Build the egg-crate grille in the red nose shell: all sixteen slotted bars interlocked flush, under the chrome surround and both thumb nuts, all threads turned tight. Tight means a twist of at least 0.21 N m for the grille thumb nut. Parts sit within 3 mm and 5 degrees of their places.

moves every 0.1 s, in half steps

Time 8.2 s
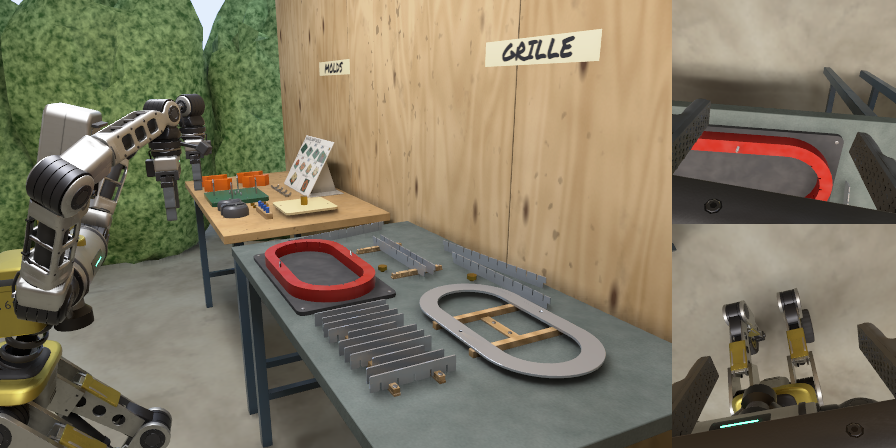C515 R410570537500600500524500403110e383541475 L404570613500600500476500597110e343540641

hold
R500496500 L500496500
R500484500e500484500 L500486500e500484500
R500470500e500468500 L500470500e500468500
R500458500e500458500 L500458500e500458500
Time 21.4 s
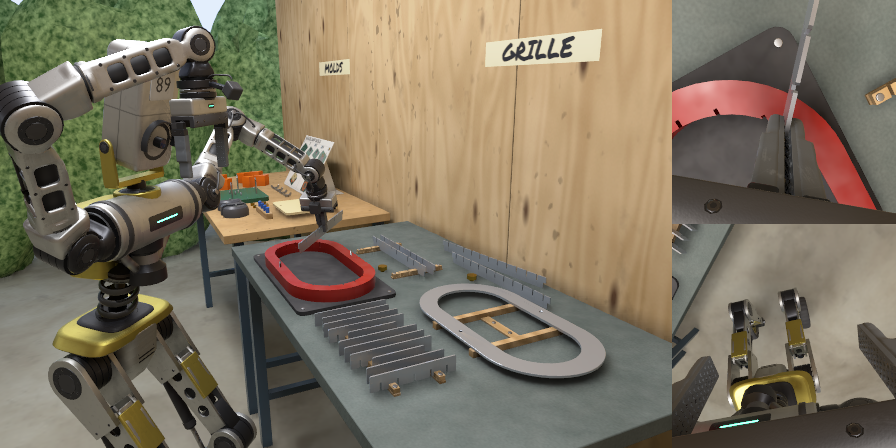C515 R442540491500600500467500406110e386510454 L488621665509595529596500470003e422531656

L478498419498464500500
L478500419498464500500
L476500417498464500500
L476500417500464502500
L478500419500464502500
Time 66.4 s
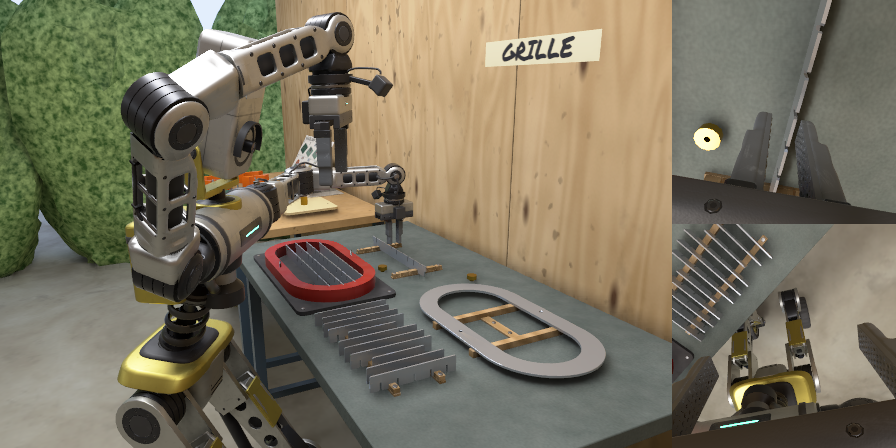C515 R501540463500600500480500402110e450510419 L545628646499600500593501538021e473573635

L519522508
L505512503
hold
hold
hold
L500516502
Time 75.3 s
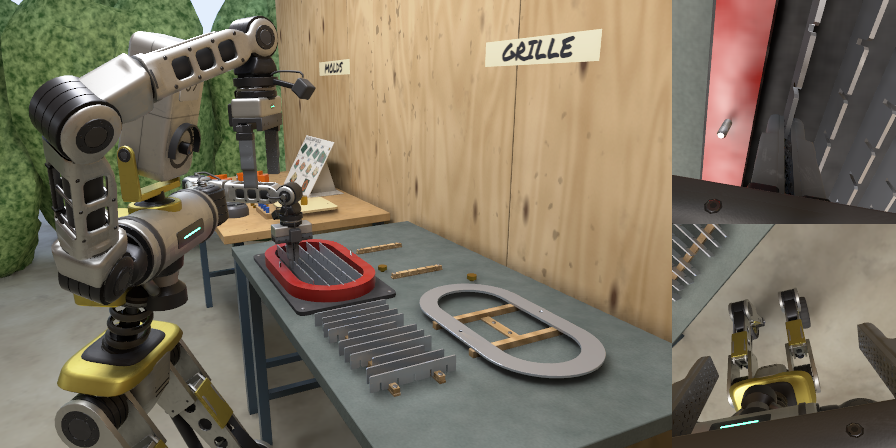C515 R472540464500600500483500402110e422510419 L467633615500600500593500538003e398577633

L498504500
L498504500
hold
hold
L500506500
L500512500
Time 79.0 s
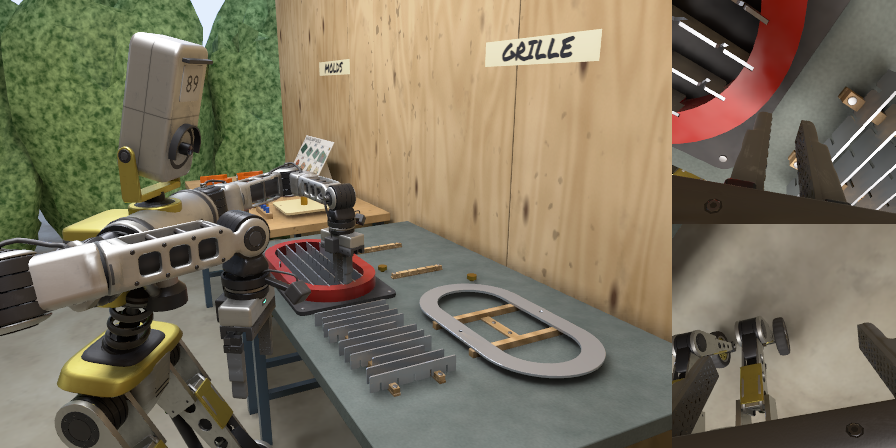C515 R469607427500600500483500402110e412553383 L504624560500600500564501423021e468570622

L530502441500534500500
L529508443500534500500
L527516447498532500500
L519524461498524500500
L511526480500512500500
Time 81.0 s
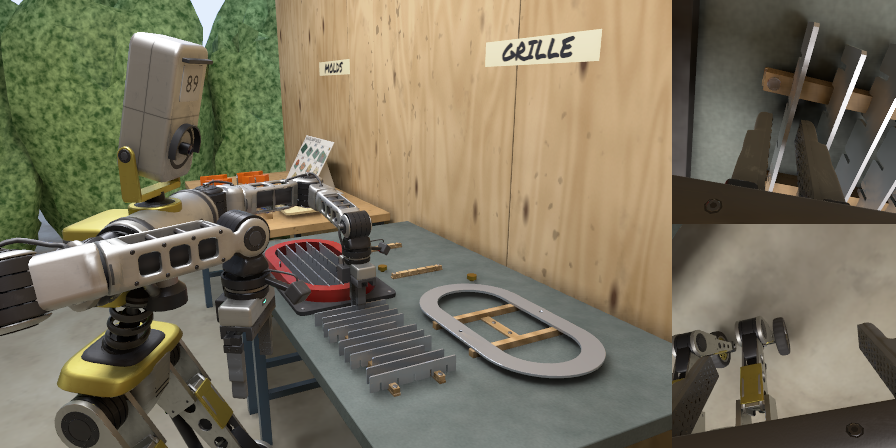C515 R469607427500600500483500402110e412553383 L512638545500600500537501407006e481575609

L500500500
hold
L500498500
L500482500
L500462502
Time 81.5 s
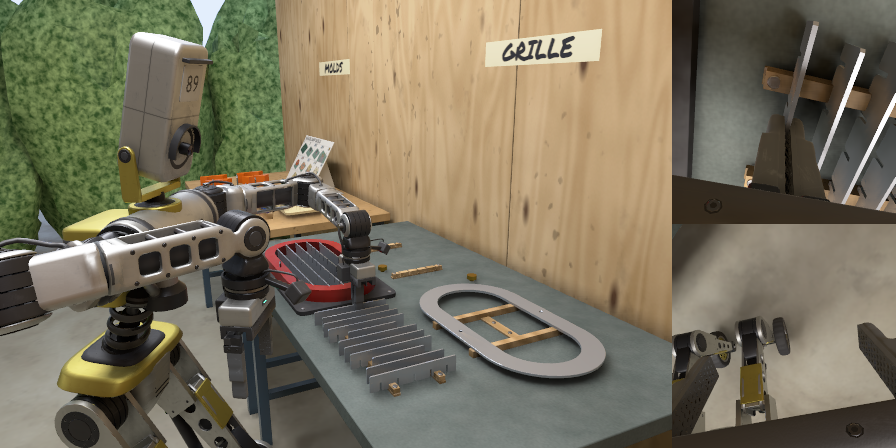C515 R469607427500600500483500402110e412553383 L512636545500600500537501407002e481575610

L498438508e491470510
L493426521
L484440552
L473464582
L469482600
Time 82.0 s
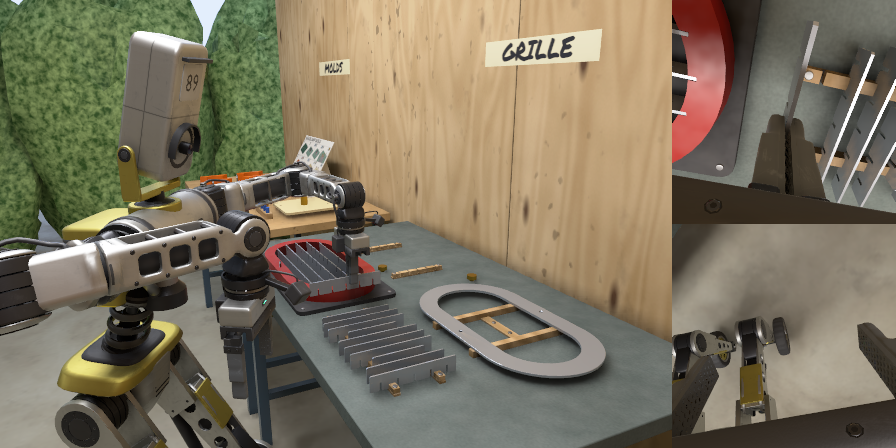C515 R469607427500600500483500402110e412553383 L508621556500600500537500407002e472569618

L466492603500500500500
L467498601
L466500603
L466502603
L467500601
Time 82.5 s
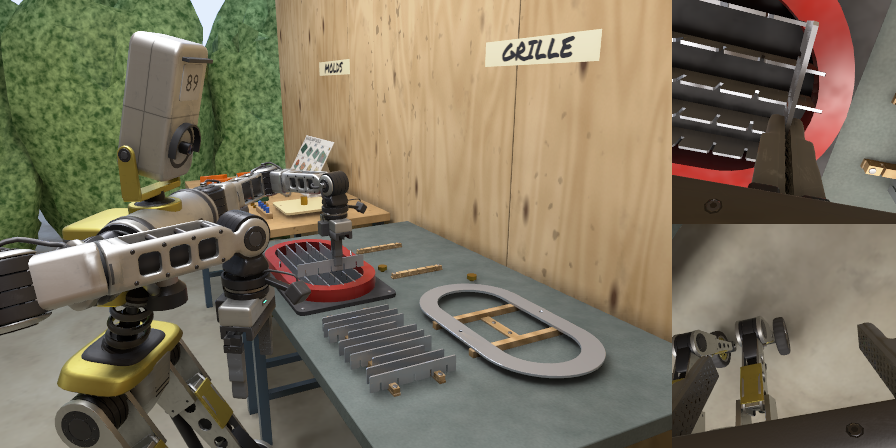C515 R469607427500600500483500402110e412553383 L499621584500600500537500407002e447572634

L468500602
L468500603
L466500603e416514507
L466500603e423516503
L468500603e430514500
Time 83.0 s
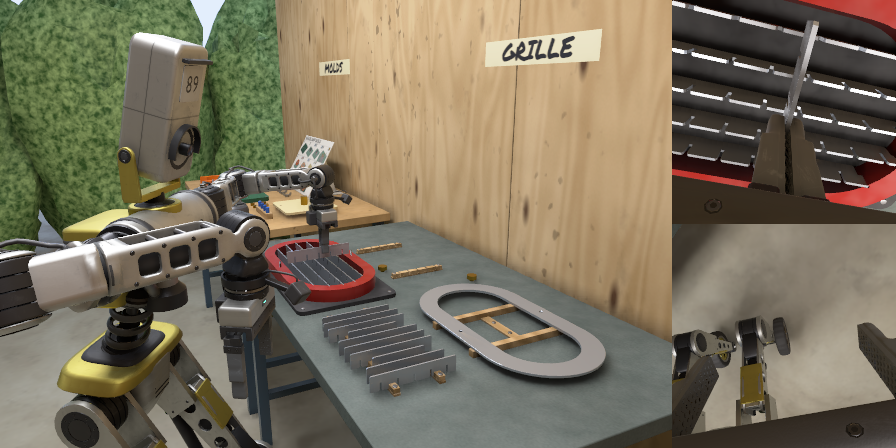C515 R469607427500600500483500402110e412553383 L490621612500600500537500407002e423575638

L467500601e441510497
L467500601e446508496
L468502602e458506495
L470510596e468506495
L473516584
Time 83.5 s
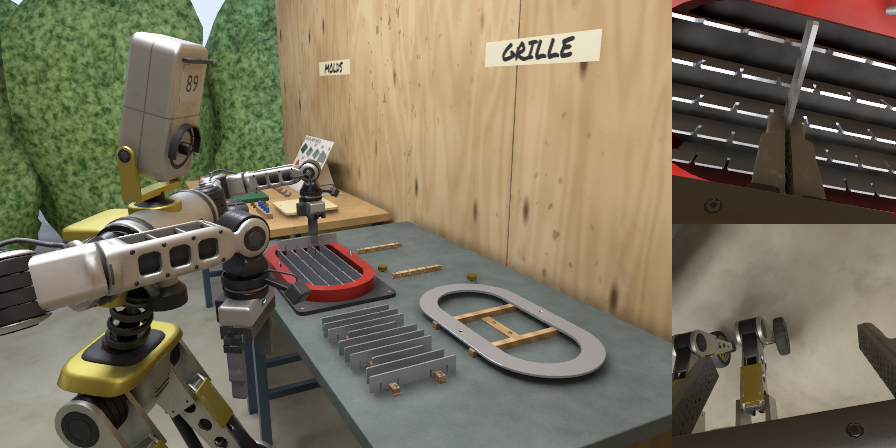C515 R469607427500600500483500402110e412553383 L481621640500600500537500407002e409577636

L481522557
L491526529
L498516510
hold
L500500500
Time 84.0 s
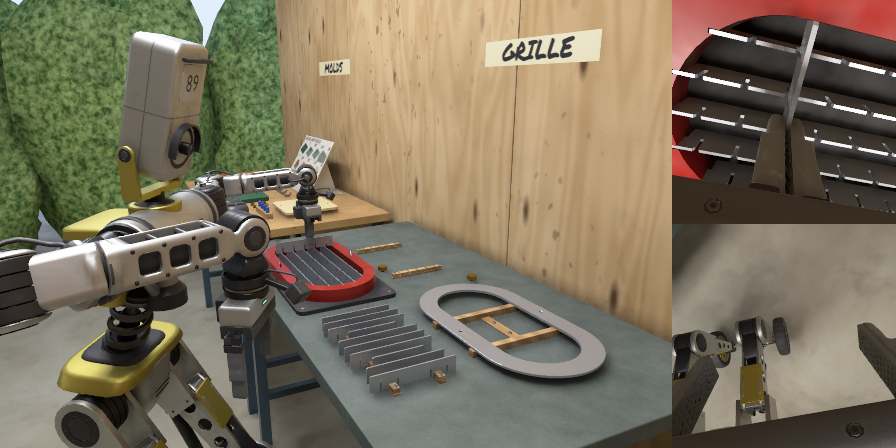C515 R469607427500600500483500402110e412553383 L478626648500600500537500407002e407577636

hold
hold
L500506500
L500512500
L500518502
L498520500
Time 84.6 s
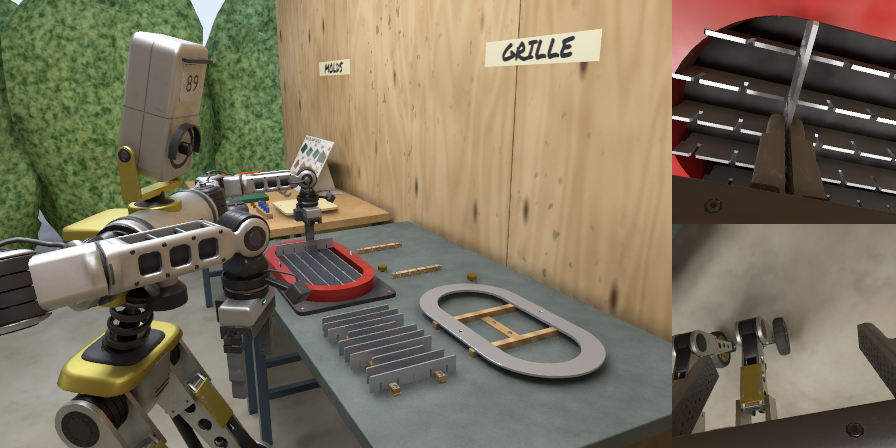C515 R469607427500600500483500402110e412553383 L478628648500600500537500407002e407577636

L498520500
L500520500
L500520500
L500520500
L500518500
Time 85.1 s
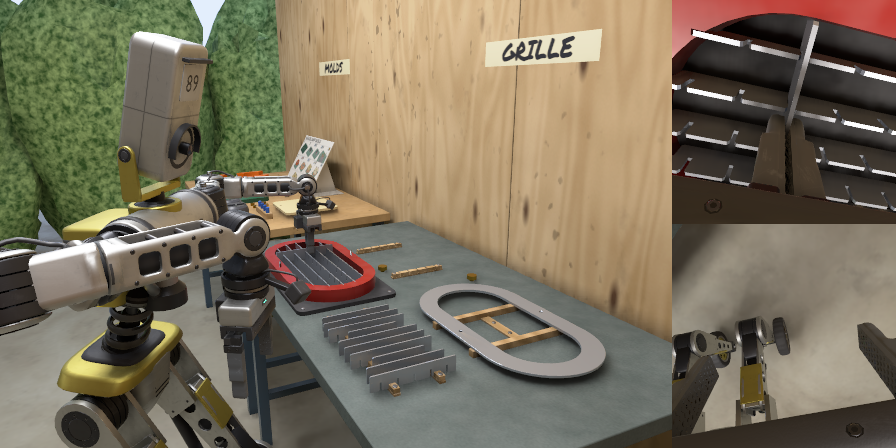C515 R469607427500600500483500402110e412553383 L478634648500600500537500407002e407577636

L500514500
hold
L500502500
hold
hold
L500502500500500500519
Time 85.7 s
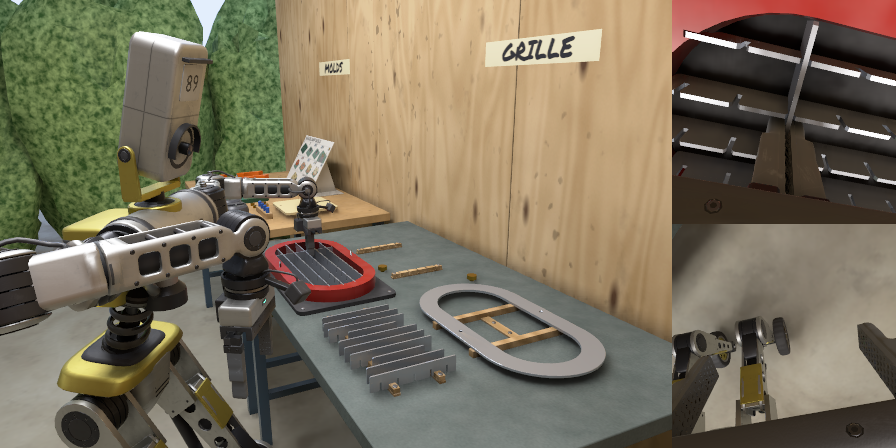C515 R469607427500600500483500402110e412553383 L478636648500600500537500407005e407577636

hold
hold
hold
L500488500
L500472500e496504499
L506456485e500504500
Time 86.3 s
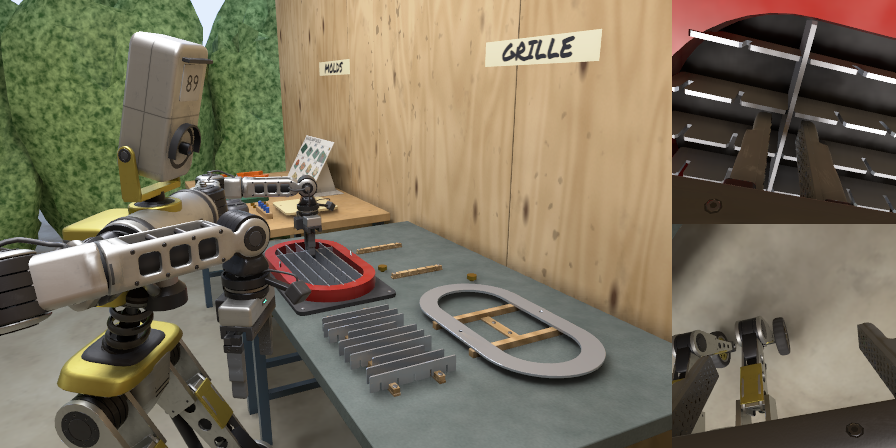C515 R469607427500600500483500402110e412553383 L478633648500600500537500407021e407577636

L514448458e508500502
L524456430e518498504
L531476409e534496506
L533490399e544496506
L534498397e550496505
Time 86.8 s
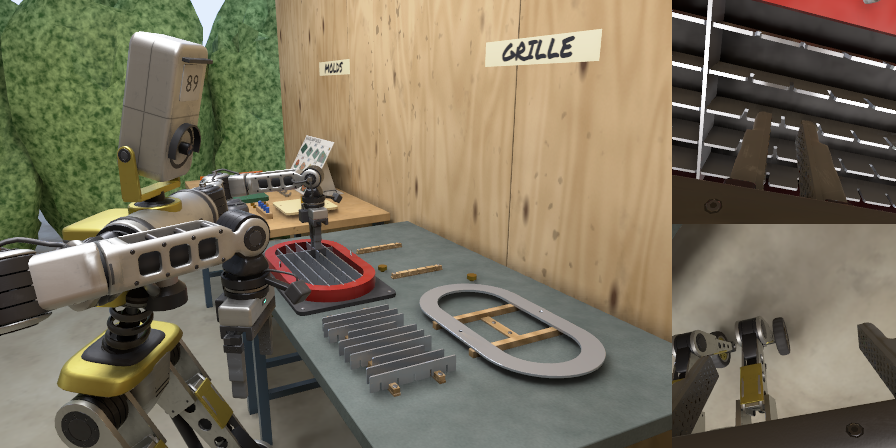C515 R469607427500600500483500402110e412553383 L484624628500600501537501407021e413576637

L534500395
L534500395
L534500397
L536500397
L534500395
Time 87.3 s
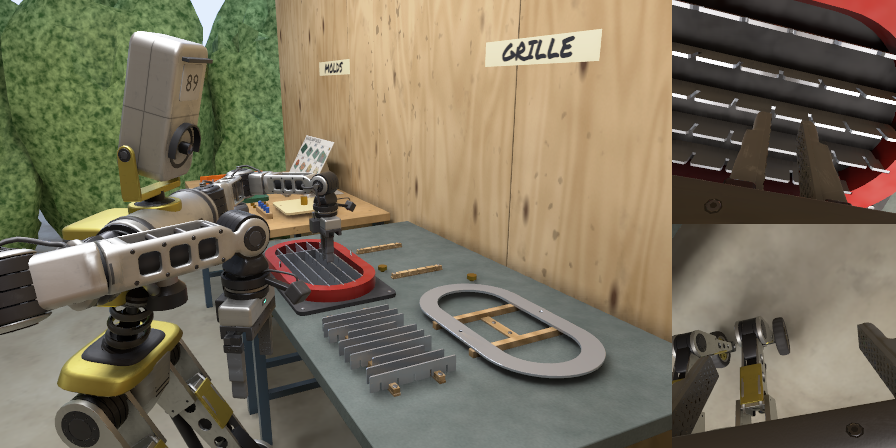C515 R469607427500600500483500402110e412552383 L494624600500600501537501407021e432573637

L534500395
L534500397
L534500397
L534500395e595486454
L534500395
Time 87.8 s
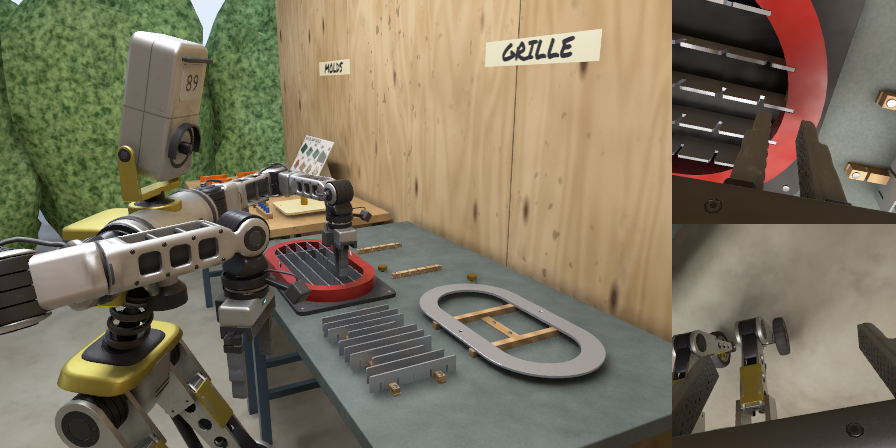C515 R469607427500600500483500402110e412553383 L503625571500600500537501407021e459571628

L536498397
L534502397
L533506401
L532512407
L525520428
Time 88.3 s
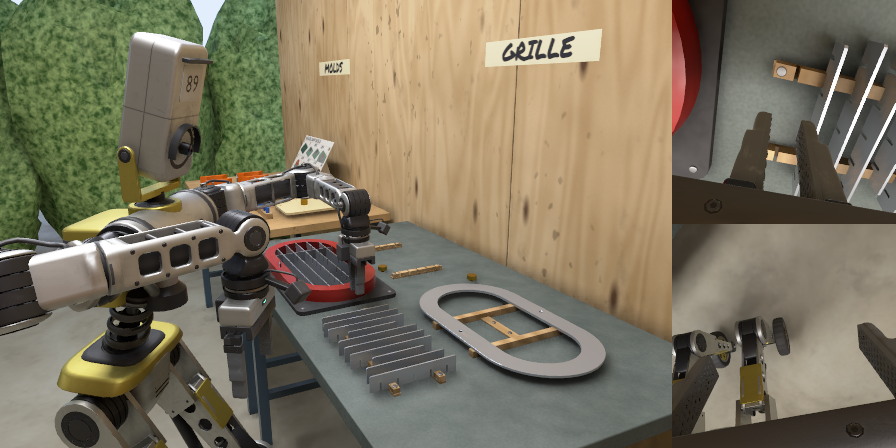C515 R469607427500600500483500402110e412553383 L512626544500600501537501407021e481569609

L514524456
L506522481
hold
L500502498
hold
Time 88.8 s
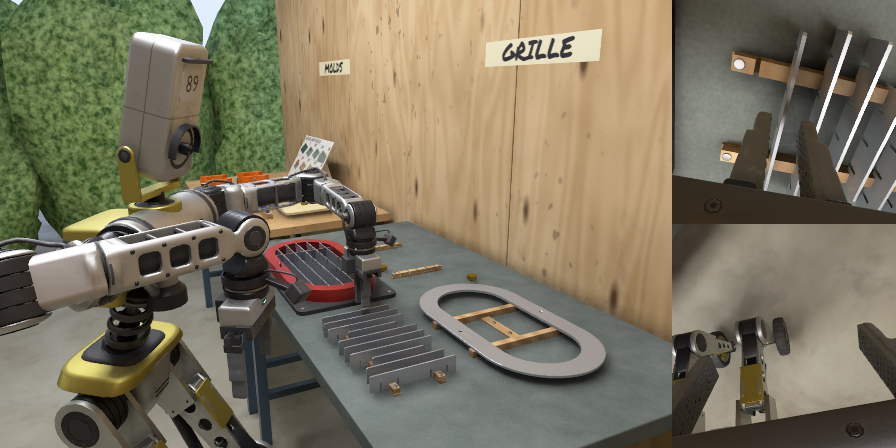C515 R469607427500600500483500402110e412553383 L514630538500600500537500407021e485571603

hold
L500516502
L500534502e500504500
L500538502e500506502
L500530500e502512500
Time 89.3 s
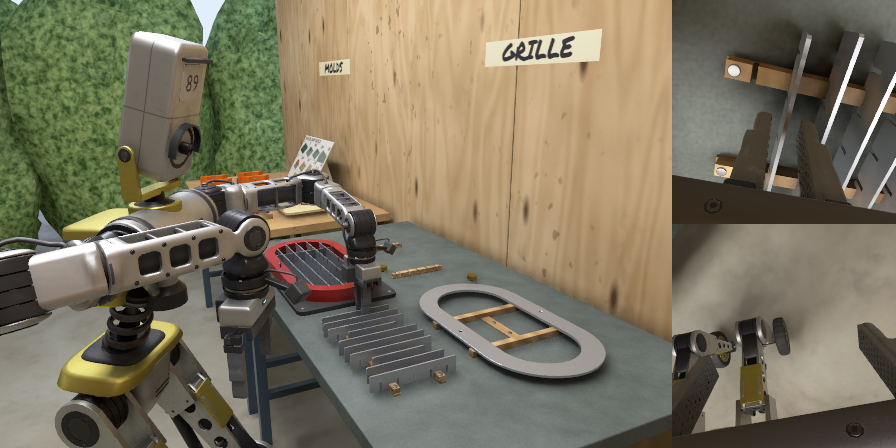C515 R469607427500600500483500402110e412553383 L514636538500600500537500407021e485572603

L500518500
L500506500
hold
L500500500500498500479
hold
hold
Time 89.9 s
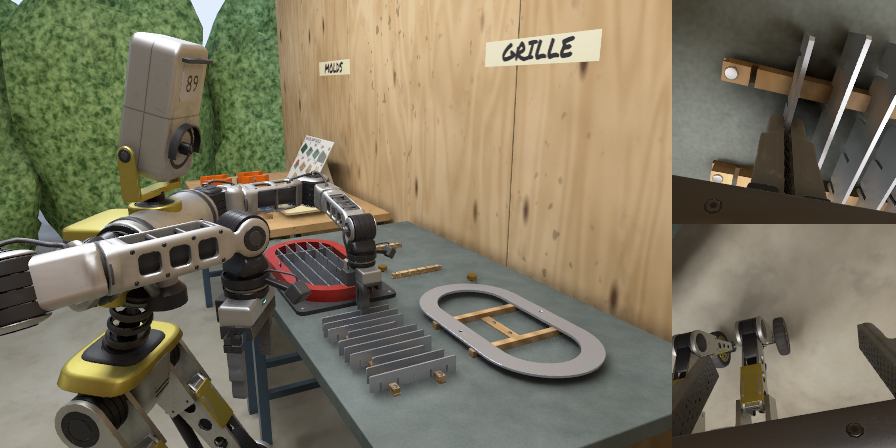C515 R469607427500600500483500402110e412553383 L514638538500600500538500408002e485573603

hold
L500496500
L500480500
L500460502
L495438511
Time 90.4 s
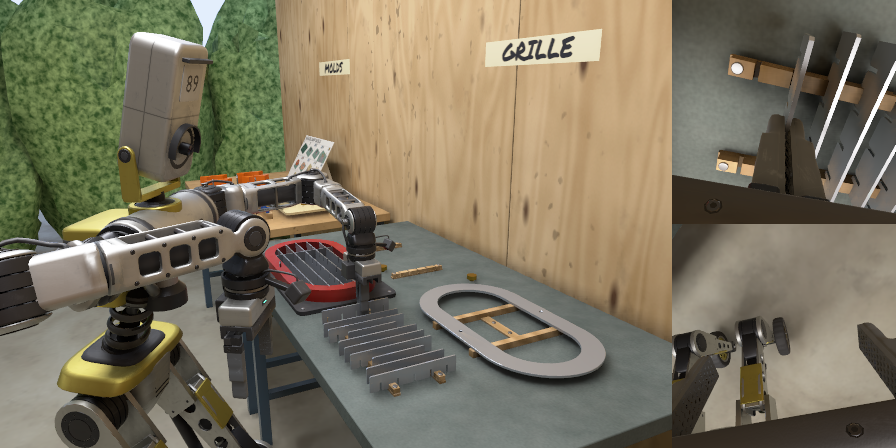C515 R469607427500600500483500402110e412553383 L514632539500600500538500408002e485572604

L492426525
L481440557
L470464587
L466486603
L466496605
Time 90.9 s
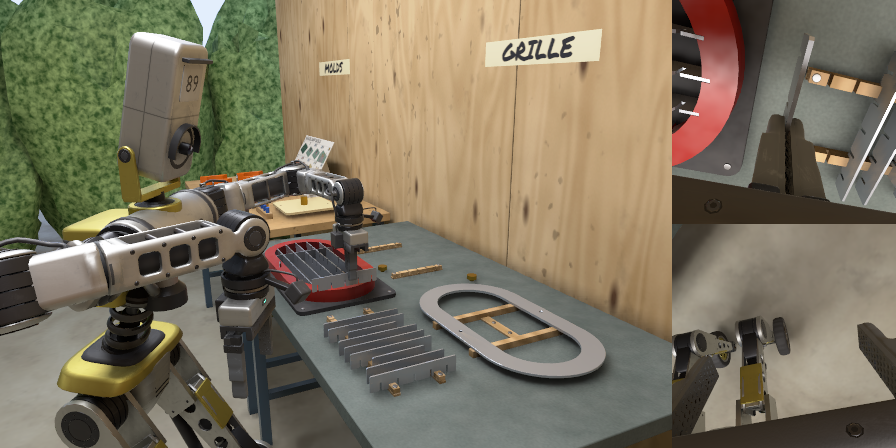C515 R469607427500600500483500402110e412553383 L508620559500600500538500408002e472568618

L466500605
L464500605
L464500605
L465500607
L466500605
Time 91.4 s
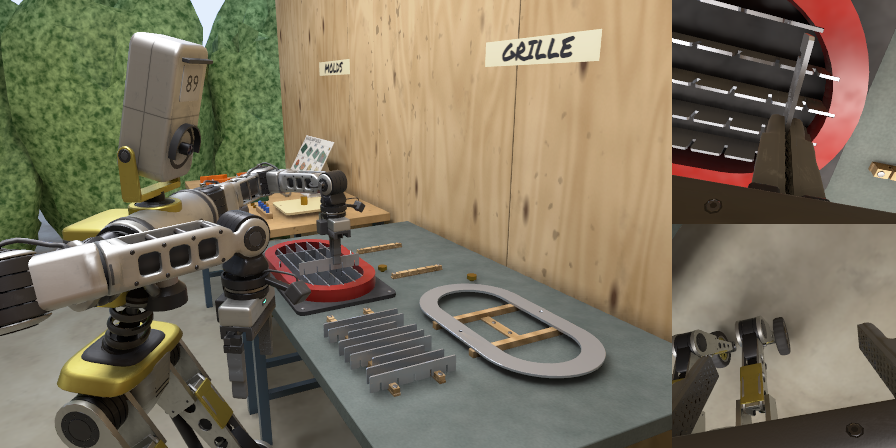C515 R469607427500600500483500402110e412553383 L498620587500600500538500407002e446572634

L464500605
L464500605
L465500607e414516507
L466500605e426520501
L466500605
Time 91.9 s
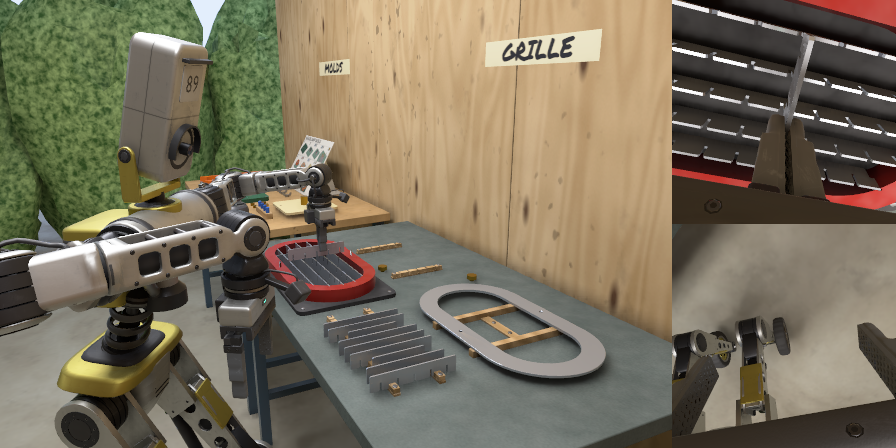C515 R469606427500600500483500402110e412553383 L488620616500600500538500407002e422576638

L466500605
L463500606
L464500605e456506494
L466502603e466506494
L469508598e479508495
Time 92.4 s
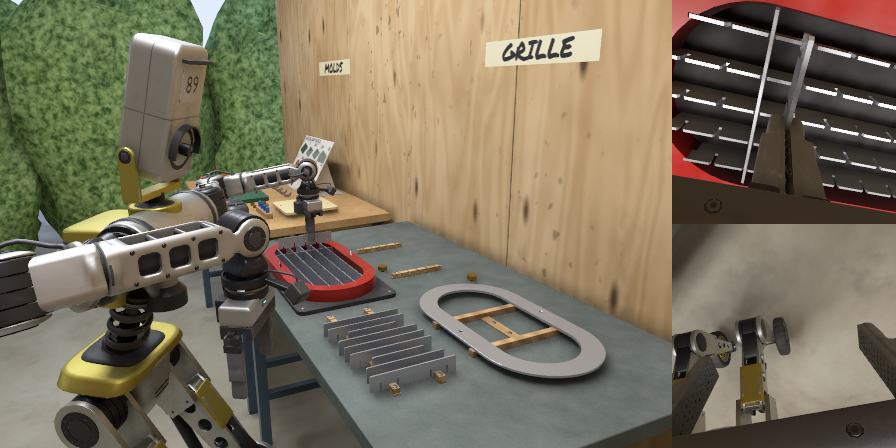C515 R469607427500600500483500402110e412553383 L478621645500600500538500408002e408578636

L472516588
L480524561
L488526532
L497516512
L500506502
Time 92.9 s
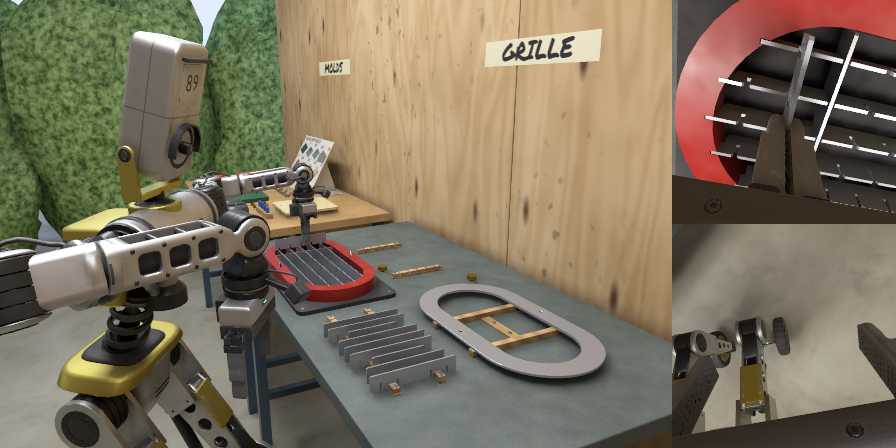C515 R469607427500600500483500402110e412553383 L474626656500600500538500408002e406578636

hold
hold
L502506500
L502512500
L500516500
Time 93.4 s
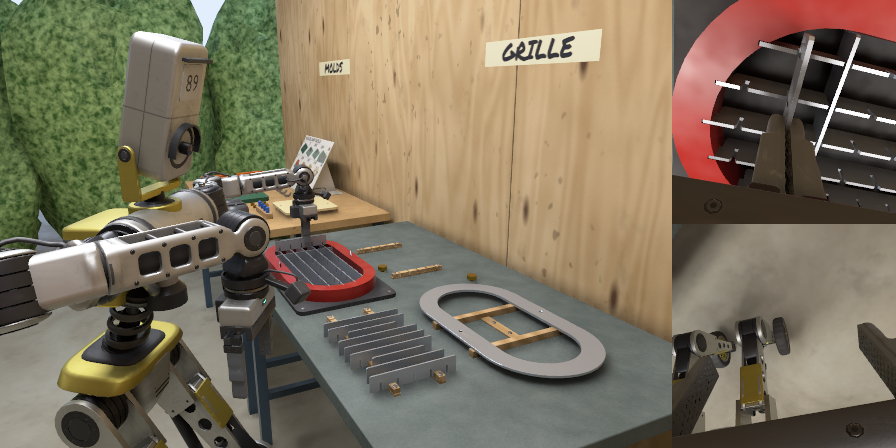C515 R469607427500600500483500402110e412553383 L475628656500600500538500408002e406578636

L500520500
L500522500
L500520500
L500520500
L500520500
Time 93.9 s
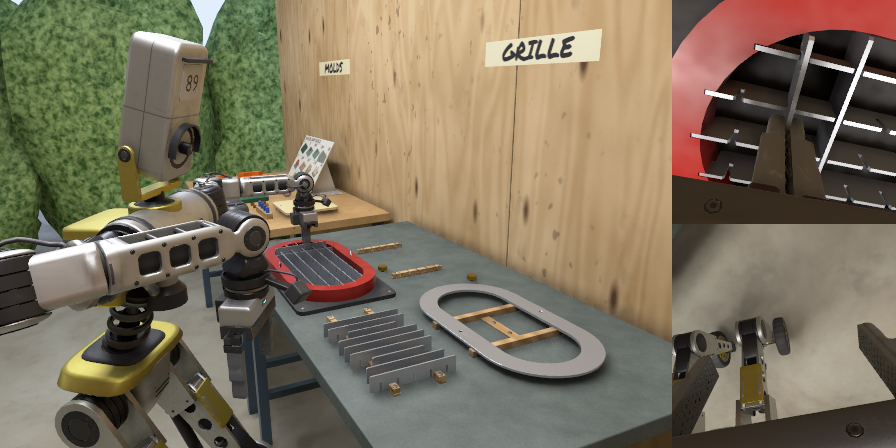C515 R469607427500600500483500402110e412553383 L474634656500600500538500408002e405578636

L500518500e502506500
L500512500e502506500
L500506500e502504500
L500502500
hold
hold
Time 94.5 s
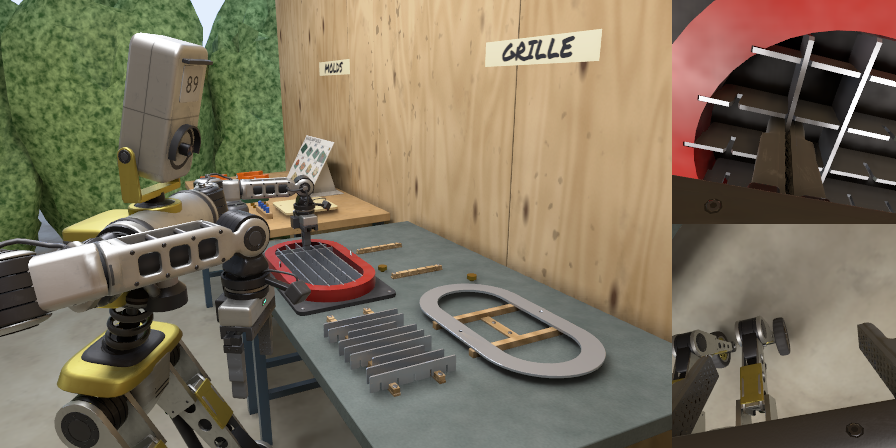C515 R469607427500600500483500402110e412553383 L474636656500600500538500408002e405579636

L500502500500500500519
hold
hold
hold
L500490500
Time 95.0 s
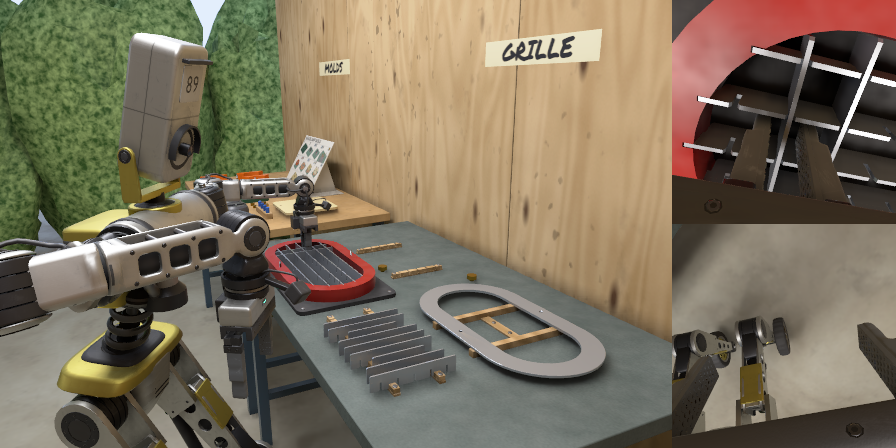C515 R469607427500600500483500402110e412553383 L474636656500600500538500408021e405579636

L500474500
L505458487
L512448464
L521456437e510500502
L527474416e516502504
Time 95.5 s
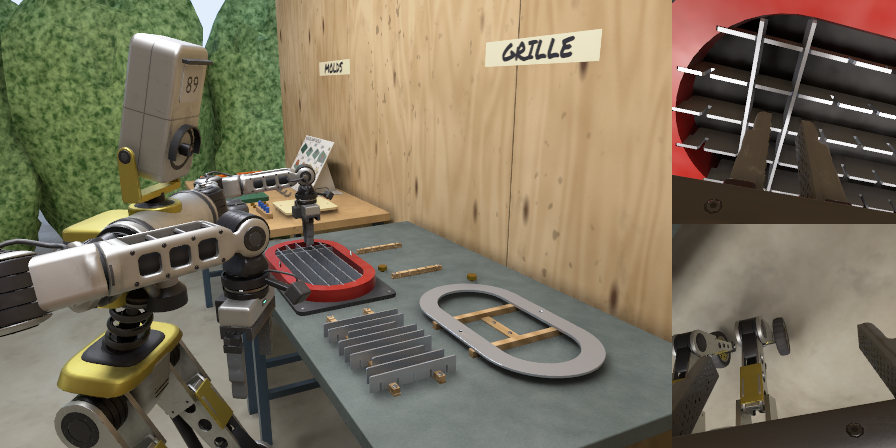C515 R469607427500600500483500402110e412553383 L478625646500600500538500407021e406578636

L534488405e528502504
L535496401
L533500401
L531502400
L533500401
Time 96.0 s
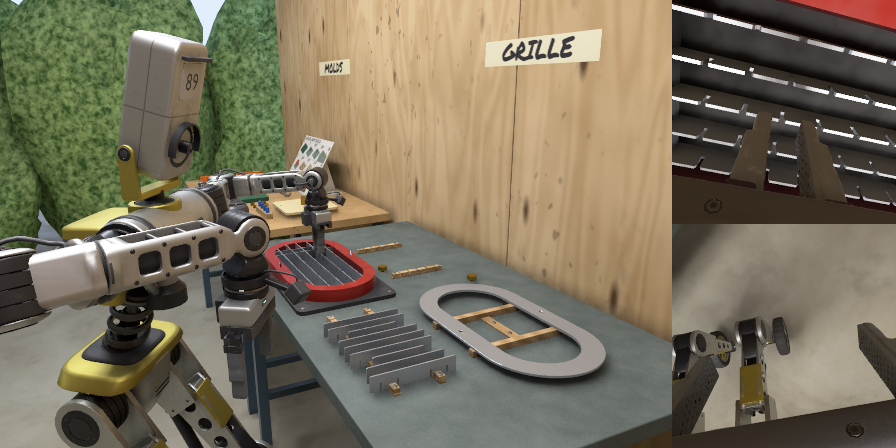C515 R469607427500600500483500402110e412552383 L487624619500600501538501408021e416576637

L535500401
L535500401
L533500401
L533500401
L533500401
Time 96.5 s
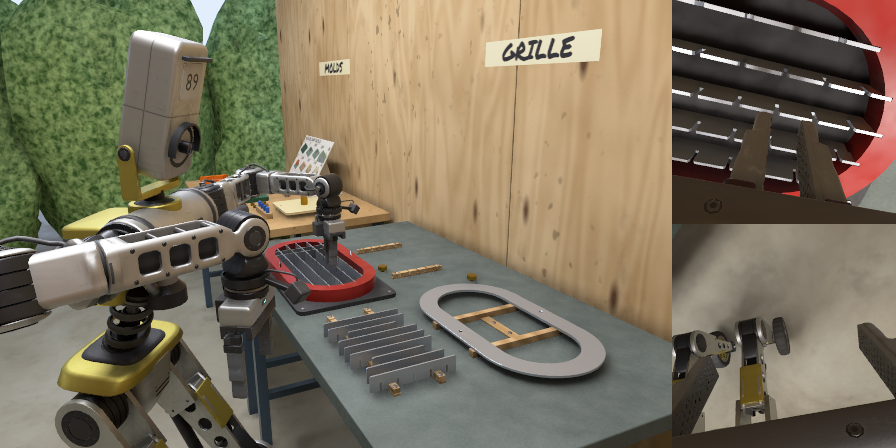C515 R469607427500600500483500402110e412552383 L496624592500600501538501407021e437573636

L535500401
L535500401
L533500401
L533500401e590482449
L533498401
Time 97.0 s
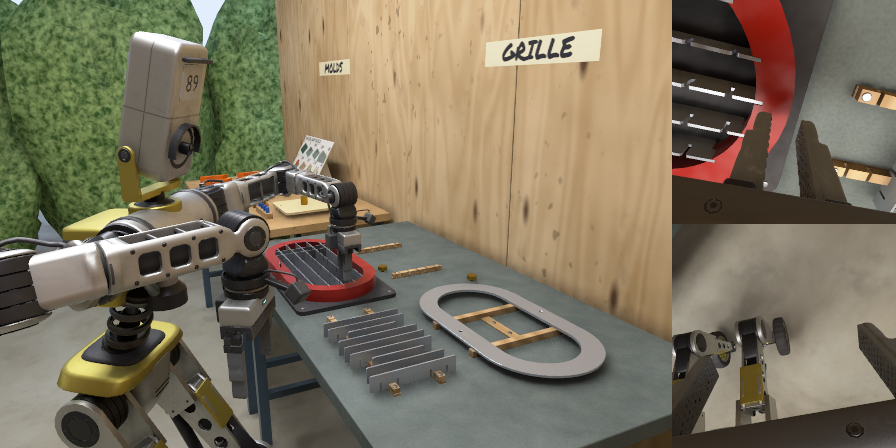C515 R469607427500600500483500402110e412553383 L506624565500600501538501408021e462569626

L535498403
L533500401
L533502401
L532506405
L530512413
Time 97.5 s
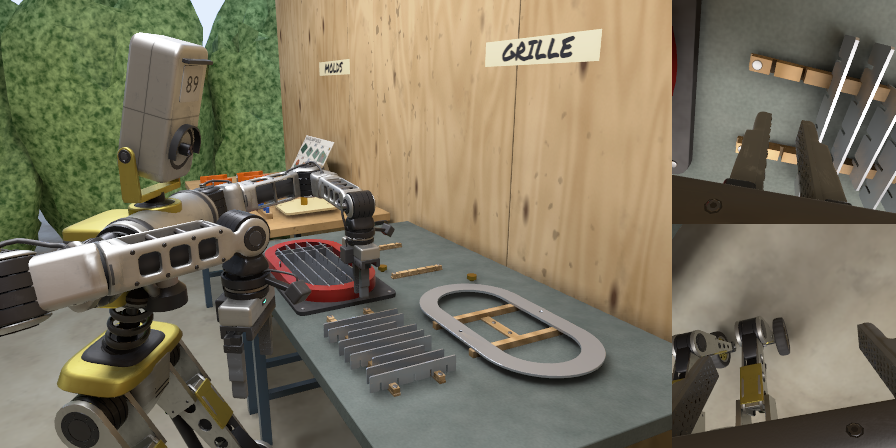C515 R469607427500600500483500402110e412553383 L515625539500600501538501408021e483567606

L523520434
L513524460
L506520483
L501510496
L500502500
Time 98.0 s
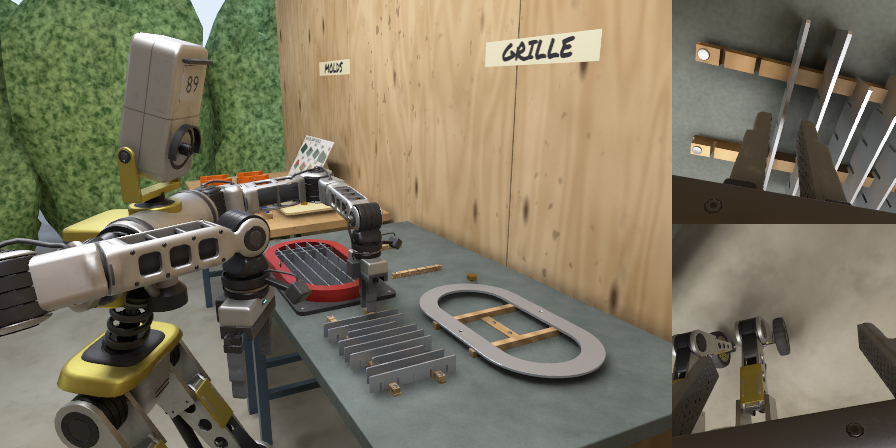C515 R469607427500600500483500402110e412553383 L517630531500600500538500408021e489569597

hold
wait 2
L500518502
L500534502
L500540502
L502532500
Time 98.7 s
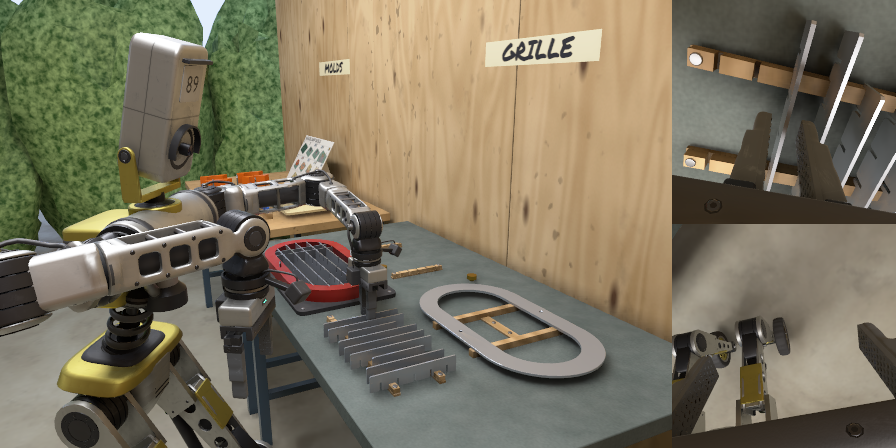C515 R469607427500600500483500402110e412553383 L517635531500600500538500408021e489572597

L500518500
L500506500
hold
L500500500500500500479
hold
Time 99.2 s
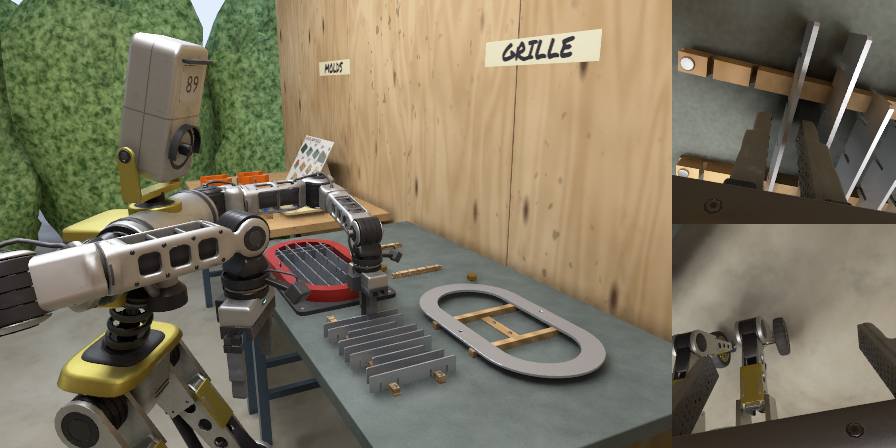C515 R469607427500600500483500402110e412553383 L517638531500600500538500408019e489573597

hold
hold
L500496500
L500482500
L500464500
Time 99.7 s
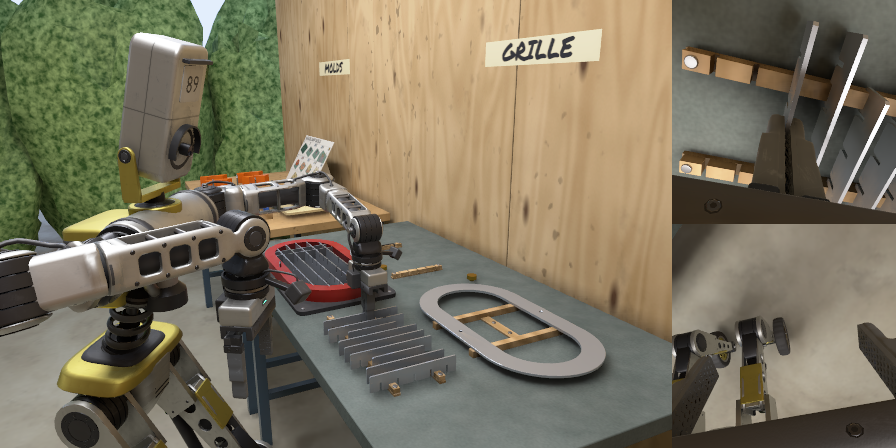C515 R469607427500600500483500402110e412553383 L517635531500600500538500407002e489572597

L499442506
L494430515e487462520
L483440545
L474460578
L470478596
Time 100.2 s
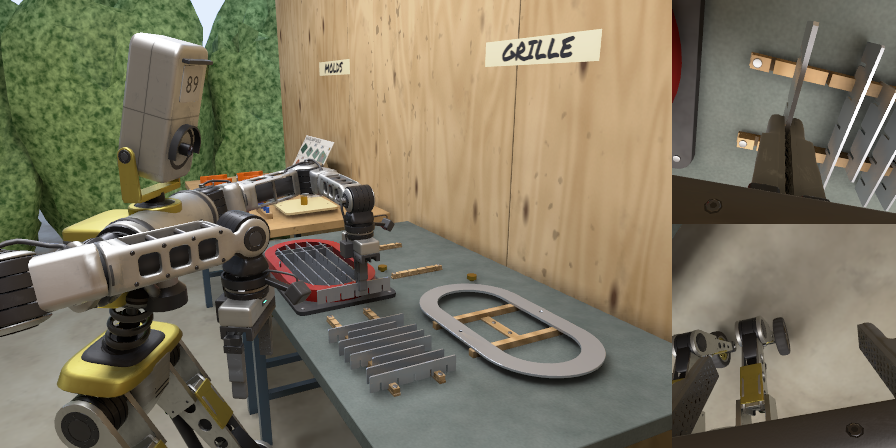C515 R469607427500600500483500402110e412553383 L513621544501600500538500408002e483566606

L467490597
L467498597
L467500599
L467500599
L467500599
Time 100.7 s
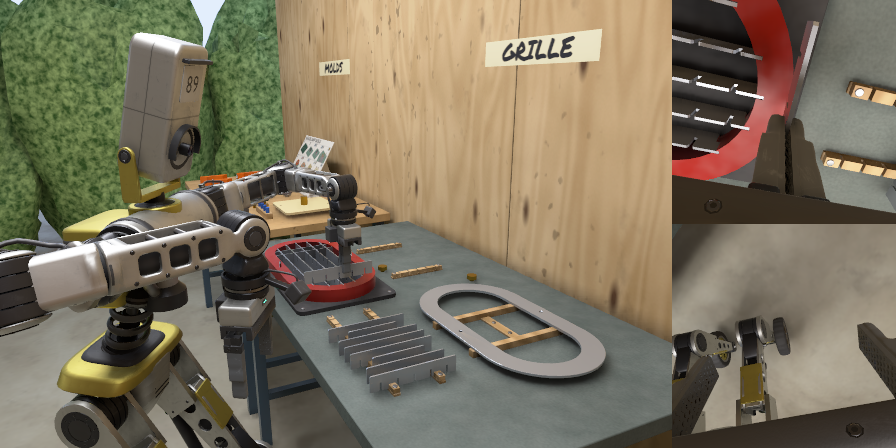C515 R469607427500600500483500402110e412553383 L504620571500600500538500407002e462569626

L469500598
L469500598
L467500599
L467500599
L467500597
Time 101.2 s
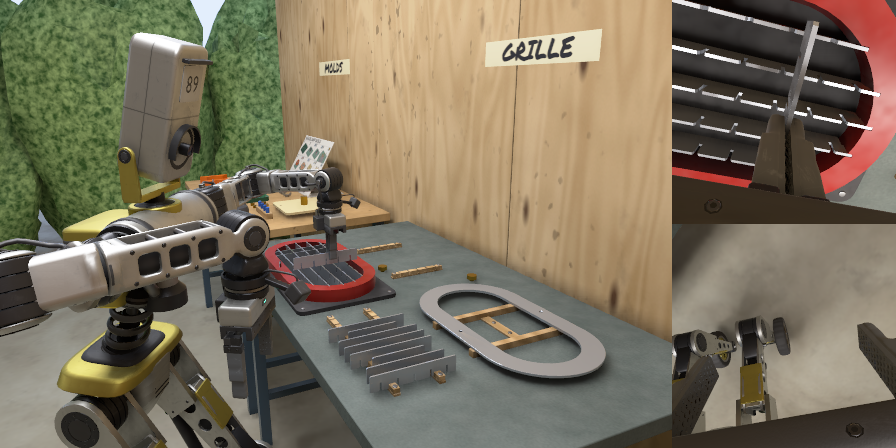C515 R469607427500600500483500402110e412553383 L495620598500600500538500407002e437573636

L467500597
L467500599
L469500600e432516501
L469502598e439518498
L469504598e448514496
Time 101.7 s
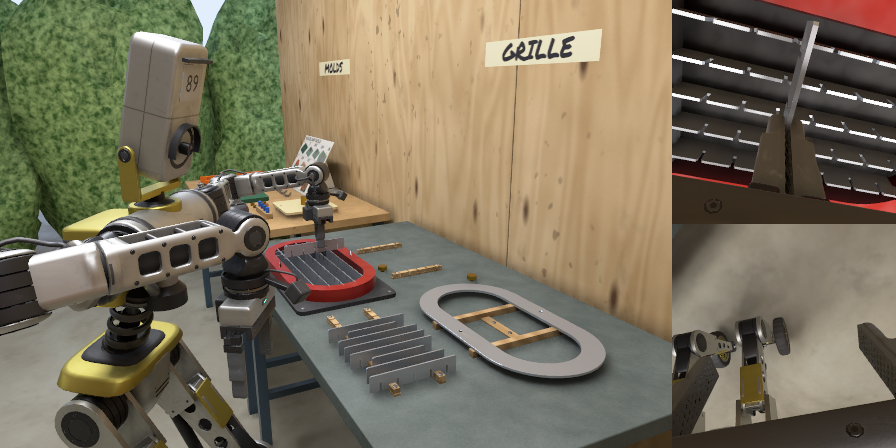C515 R469606427500600500483500402110e412553383 L486621624500600500538500407002e418577637

L469510591e460510495
L474518578
L484524552
L492524527
L498514510
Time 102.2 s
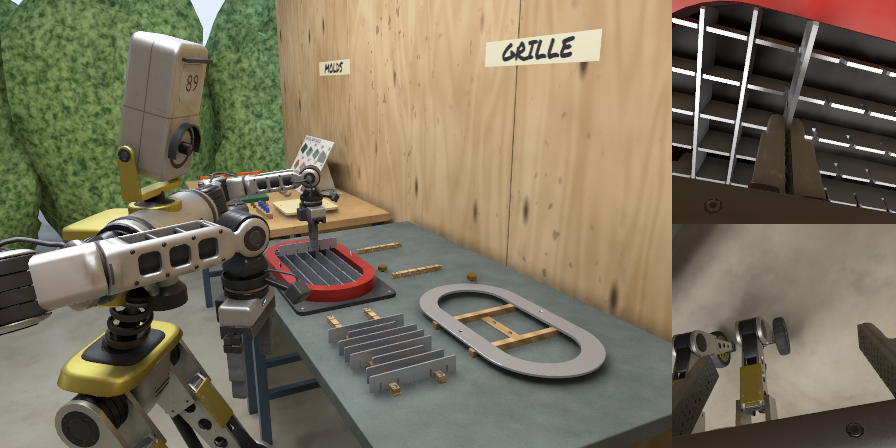C515 R469607427500600500483500402110e412553383 L481626640500600500538500407002e410579636

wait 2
L500500500
L500502500
L500506500
L500512500
L500518500
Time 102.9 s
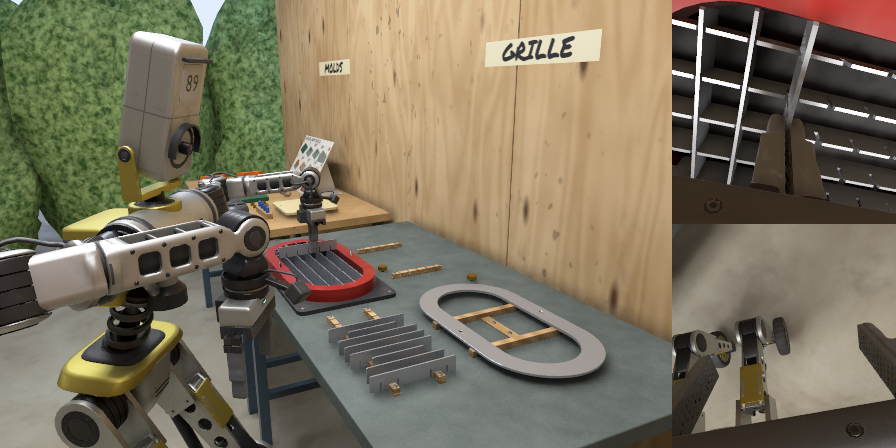C515 R469607427500600500483500402110e412553383 L481627640500600500538500407002e409579636

L500522500
L500522500
L500520500
L500518500
L500520500
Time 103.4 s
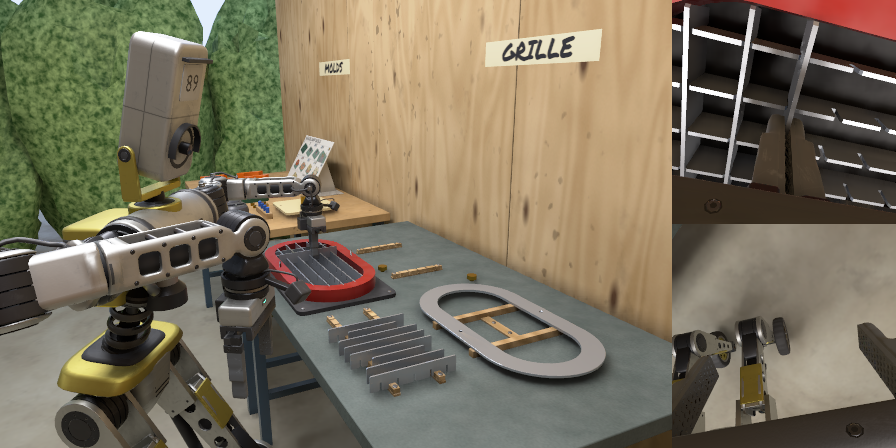C515 R469607427500600500483500402110e412553383 L481633640500600500538500408002e409578636

L500518500
L500514500
Le498506500
L500502500
hold
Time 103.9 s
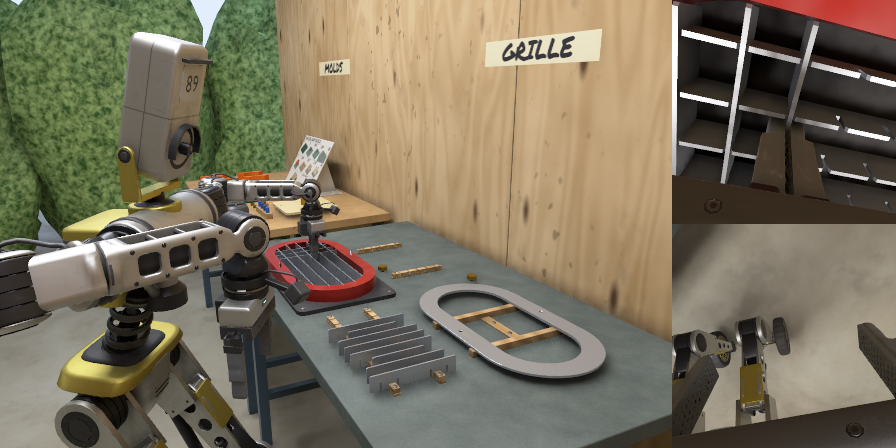C515 R469607427500600500483500402110e412553383 L481636640500600500538500408002e409579636

hold
L500502500500502500519
hold
hold
hold
